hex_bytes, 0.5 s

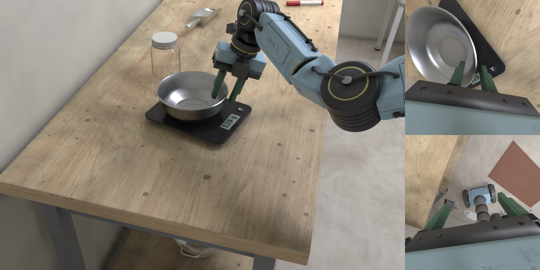R 529 334 1063, 0 100 0, 88 0 48, 110. L 49 586 883, -33 94 -3, 94 33 5, 35. Camera 1548, 0 63 78, 100 0 0

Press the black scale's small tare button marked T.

8008008008008008000007F781968376A805801AF9
